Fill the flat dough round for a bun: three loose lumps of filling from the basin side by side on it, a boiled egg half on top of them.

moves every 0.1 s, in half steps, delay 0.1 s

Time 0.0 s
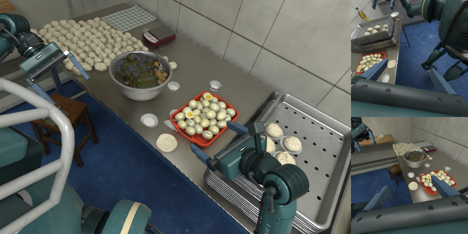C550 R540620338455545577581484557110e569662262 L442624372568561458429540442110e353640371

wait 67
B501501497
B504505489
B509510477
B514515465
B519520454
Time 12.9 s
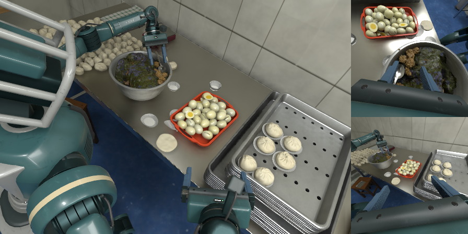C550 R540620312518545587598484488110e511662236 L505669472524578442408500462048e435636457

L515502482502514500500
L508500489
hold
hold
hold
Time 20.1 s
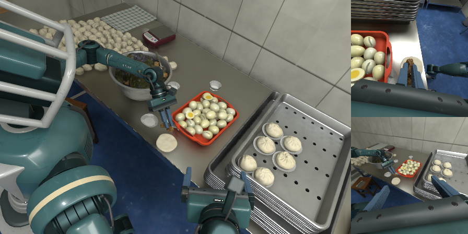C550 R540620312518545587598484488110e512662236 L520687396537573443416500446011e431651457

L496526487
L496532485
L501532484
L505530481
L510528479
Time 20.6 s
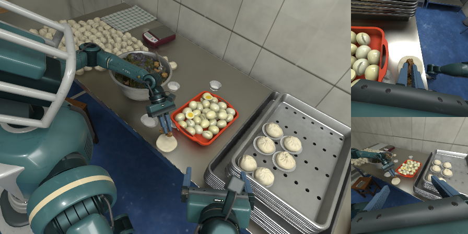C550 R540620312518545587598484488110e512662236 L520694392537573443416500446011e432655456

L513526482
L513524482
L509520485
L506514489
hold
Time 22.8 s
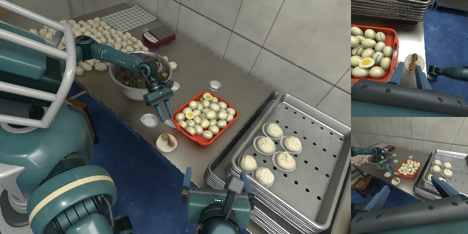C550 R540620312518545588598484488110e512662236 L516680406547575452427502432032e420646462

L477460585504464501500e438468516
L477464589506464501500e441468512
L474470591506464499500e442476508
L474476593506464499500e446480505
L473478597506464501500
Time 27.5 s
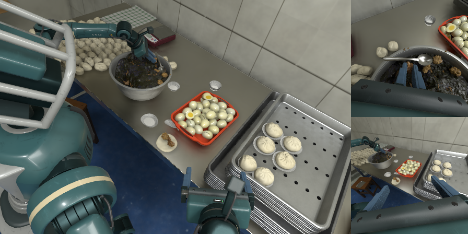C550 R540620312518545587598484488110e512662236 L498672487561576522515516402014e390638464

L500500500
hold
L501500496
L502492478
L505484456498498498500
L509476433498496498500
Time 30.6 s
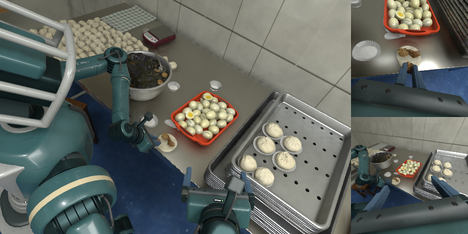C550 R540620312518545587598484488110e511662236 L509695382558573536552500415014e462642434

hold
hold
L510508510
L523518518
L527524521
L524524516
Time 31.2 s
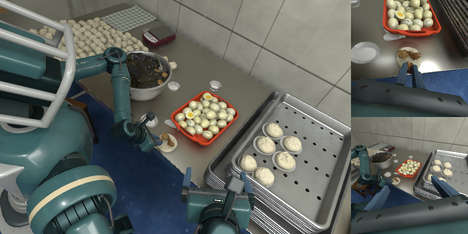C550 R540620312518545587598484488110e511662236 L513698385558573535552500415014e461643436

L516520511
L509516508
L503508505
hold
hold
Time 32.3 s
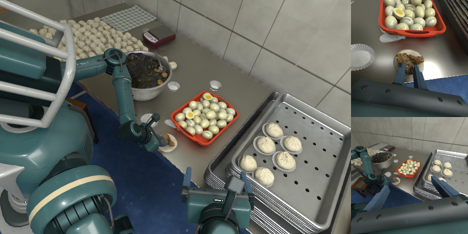C550 R540620312518545587598484488110e511662236 L516702387558573535552500415020e460644436

L491472494
L489458494
L491448494
L492450497
L494460497
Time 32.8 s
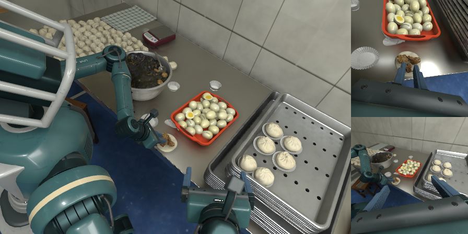C550 R540620312518545587598484488110e511662236 L513692385558573535552500414020e460639437

L498476500
hold
L500500500
hold
hold
L517494521500496500538e495488507
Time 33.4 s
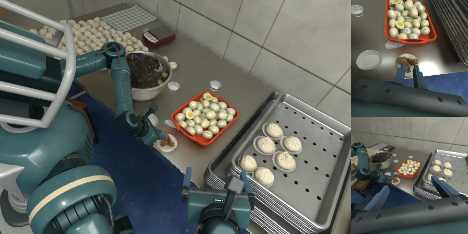C550 R540620312518545587598484488110e511662236 L513688385558573535552500415020e460638437

L537488545500494500500
L552484564500490500500
L560484575500486500500
L562488575500486500500
L560492575500486500500
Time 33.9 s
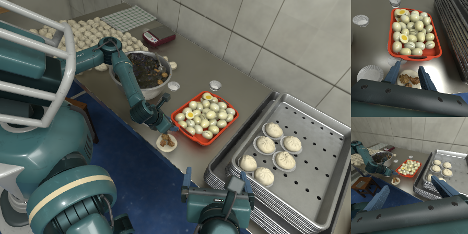C550 R540620312518545587598484488110e511662236 L527684402554573541561500420056e456635441

L552496566500490498500
L545496556500492498500
L537498545502492500500e500494500
L529500535502494500500e505496495
L515500519e500496500
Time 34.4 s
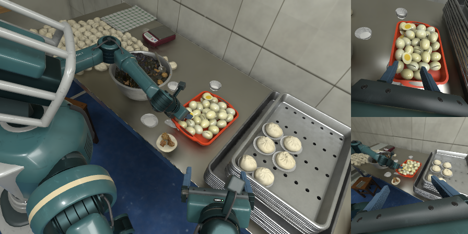C550 R540620312518545587598484488110e511662236 L538684416550573546567501426058e456635442

L505500507
hold
hold
hold
L505514505505494505487
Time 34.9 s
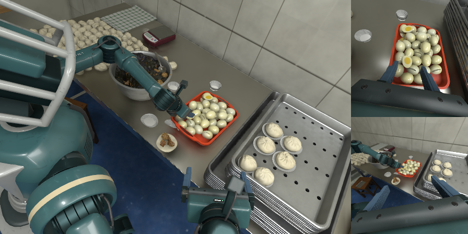C550 R540620312518545587598484488110e511662236 L539684417551573546567500426058e456634442

L512530512510486512500
L518540515514484515500
L519542519516484515500
L515538519510490510500
L513534518505494505500
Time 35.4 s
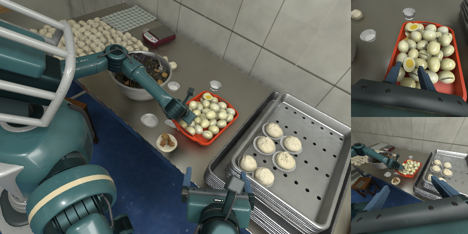C550 R540620312518545587598484488110e511662236 L543694421535572559575516436045e464639432

L509528516
L506520511502500500500
L503510507
hold
hold
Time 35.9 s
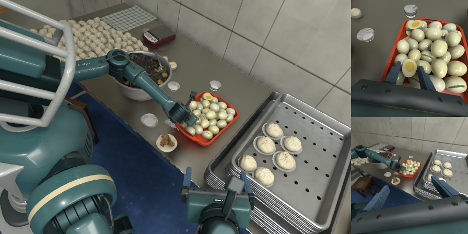C550 R540620312518545587598484488110e511662236 L545698424534572561575518437045e465641430

L500500500500500500487
hold
hold
hold
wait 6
L499488496
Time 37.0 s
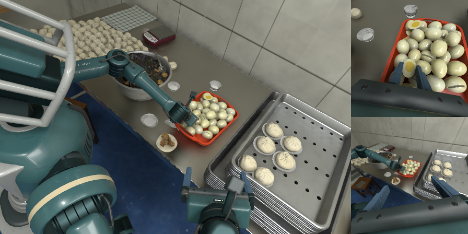C550 R540620312518545587598484488110e511662236 L545698424534572561575518437032e465641430

L497474493
L493462491
L493460491
L495462491
L495468491
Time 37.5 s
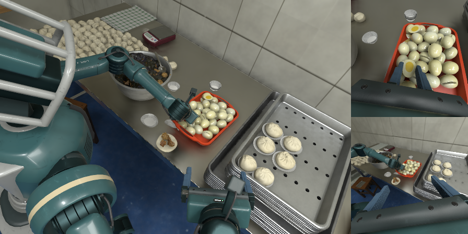C550 R540620312518545587598484488110e511662236 L543690422534572561575518437032e464636431

L497482495
hold
L500500500
hold
L498498498
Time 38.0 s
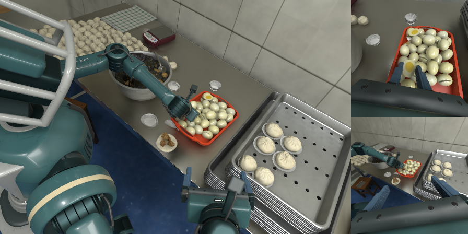C550 R540620312518545587598484488110e511662236 L543687421534572561575518437032e464635431

L486492487498504498500
L472484473499506496500
L456478458499510492500
L446478448500514490500
L437486441498516489500
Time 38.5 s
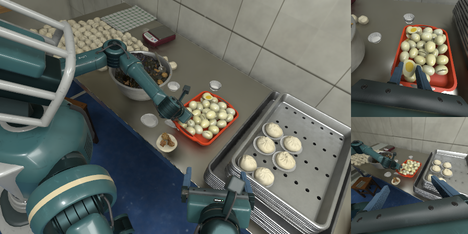C550 R540620312518545588598484488110e511662236 L534682412543570557571513431032e461633436

L433494438498518487500e485492516
L433504438498518487500
L436512436498518487500
L439518441498516487500e505490493
L446524448500514490500e513480484
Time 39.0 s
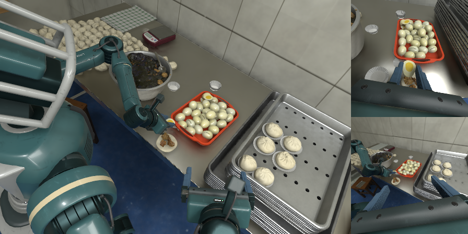C550 R540619312518545587598484488110e512662236 L516684396560564548560504420032e459632438

L455526456499512492500e516480480
L462526463499510494500e518486475
L469522470499508496500e516484476
L476518476499506496500e517480474
L484512487
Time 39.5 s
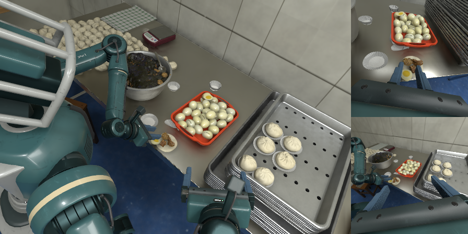C550 R540620312518545587598484488110e511662236 L507690386568560542552500415032e463627432

hold
hold
hold
hold
hold
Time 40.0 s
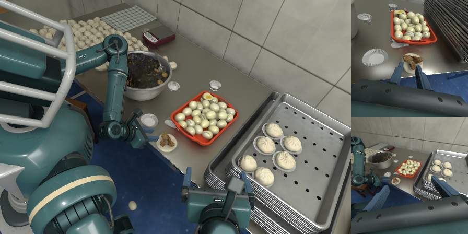C550 R540620312518545587598484488110e511662236 L506690386568560542552500415032e463627431

hold
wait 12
L492504486497500508526
L482510473491498515500
L474514459486496522500
L470516452483496526500
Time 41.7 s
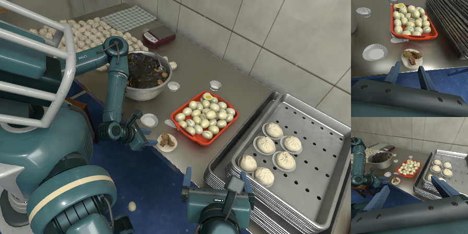C550 R540620312518545587598484488110e511662236 L502692381561569539553500416055e465629430

L466516450481496527500
L464518447481496529500e510522488
L466524448481496531500e510526488
L468532450481498531500e510532488
L472544453481498529500e508536489
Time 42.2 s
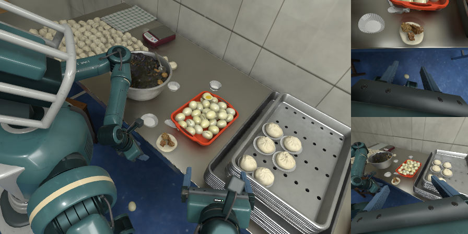C550 R540619312518545587598484488110e512662236 L493698367538589526556500417058e468636426

L475556455479498529500e504546489
L478560460481498527500e499556496
L481562466482500523500e495554495
L485560471484500522500e494548497
L488554476486500520500e495542495
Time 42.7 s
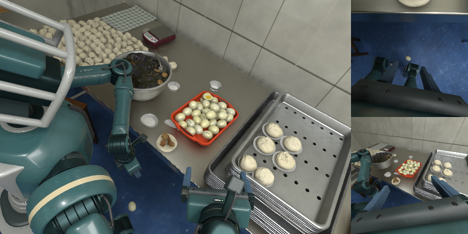C550 R540620312518545587598484488110e511662236 L488714356515598510557500418058e467649424

L491542480489500514500e494534497
L492532485492500511500e496522497
L495518491495500507500e498512498
hold
L500500500
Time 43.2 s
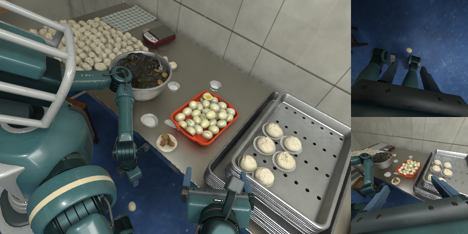C550 R540620312518545587598484488110e512662236 L486721353505600504557500418058e467655423

hold
hold
L505522493
L509548485497500504500
L512568480495500505500
L514580480495500505500
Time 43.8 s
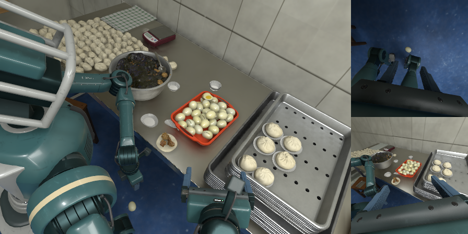C550 R540620312518545587598484488110e512662236 L488730350503600502557500418058e467660420

L509590485497502504500
L506594491497502504500
L502594500
L499592508
L494586511498500500500
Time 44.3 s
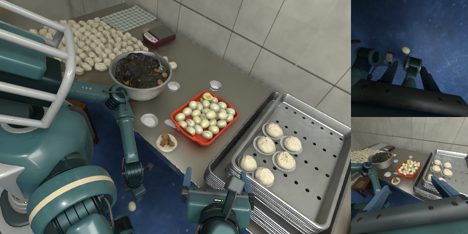C550 R540620312518545587598484488110e512662236 L489756349500600501557501418058e463674414

L494578513
L494566513
L494558511
L496546510
L497534508
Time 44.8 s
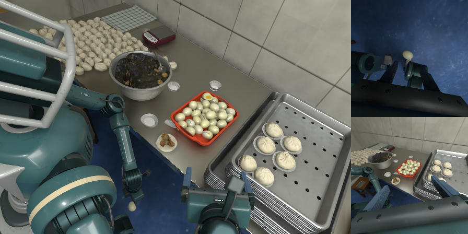C550 R540620312518545587598484488110e512662236 L488773352500600500557500418058e459682411

L499518506
L500506502
hold
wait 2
L498520500497500506500
L498540500494500511500
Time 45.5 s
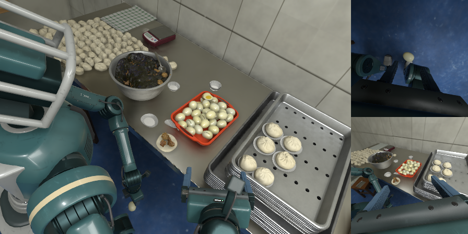C550 R540620312518545587598484488110e512662236 L487776353500600500557500418058e457684410

L498552500489502514500
L498552500489502516500
L496550501489502514500
L496542501492502511500
L500534502494500509500
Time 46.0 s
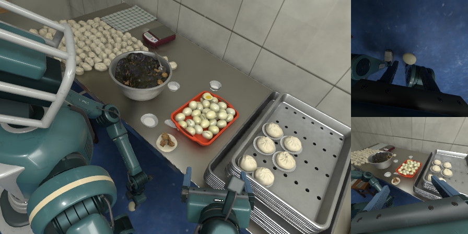C550 R540620312518545587598484488110e512662236 L486790353486599491556500417058e454691402

L500524500495500507500
L500512500
L500504500
hold
hold
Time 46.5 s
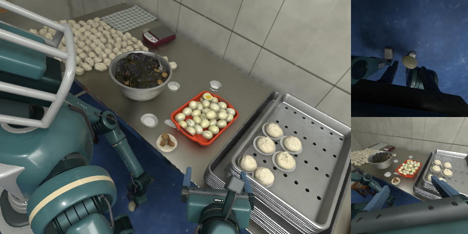C550 R540620312518545587598484488110e512662236 L486794353482598488555500417058e453693398

hold
L502514500503508496500
L502528500503514494500
L500528498503510496500
L498522500
L498512500
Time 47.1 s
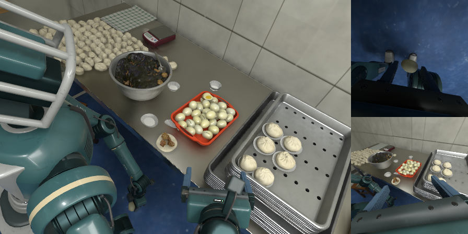C550 R540620312518545587598484488110e512662236 L487799353484598491550500413058e451695391

hold
hold
hold
L500500500500500498483
hold
L500500500500500500500
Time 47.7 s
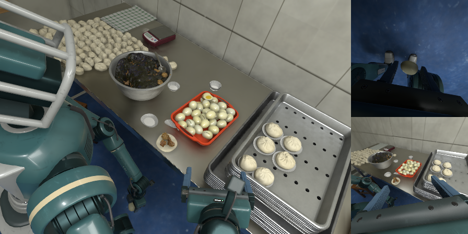C550 R540620312518545587598484488110e512662236 L486800353484598491550500413053e451695392

L500500500
L500500500500500500497
hold
hold
hold
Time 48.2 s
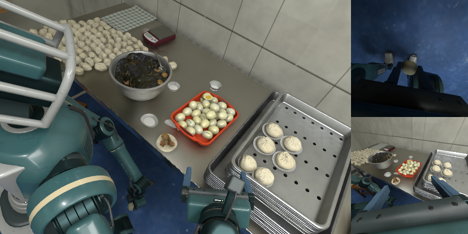C550 R540620312518545587598484488110e512662236 L486800353484598491550500413039e451695391

L502488500
L502474500
L502470502
L502474502
L502486500
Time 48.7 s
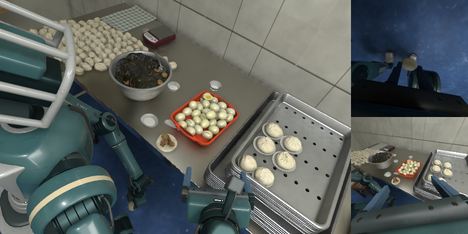C550 R540620312518545587598484488110e512662236 L487794353485598491550500413038e453693398

hold
L500500500
hold
hold
L500500500500500500518
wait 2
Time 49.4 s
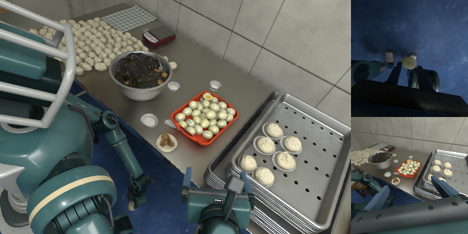C550 R540620312518545587598484488110e512662236 L487794353484598491550500413048e453692398

hold
L498504500
L494512499
L494520499
L496524499
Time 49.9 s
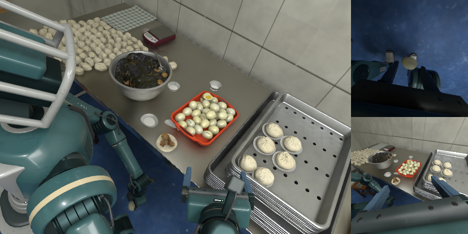C550 R540620312518545587598484488110e512662236 L486796353484598491550500413056e452694396

L498522500
L500516498
L500510498
L500506500
hold
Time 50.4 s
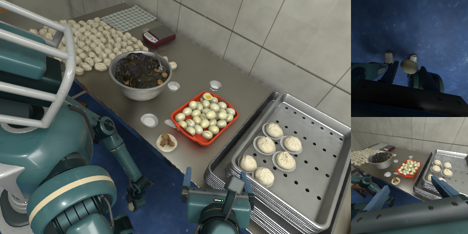C550 R540620312518545587598484488110e512662236 L486800353484598491550500413056e451695392

hold
hold
L500500500500500500487
hold
hold
hold
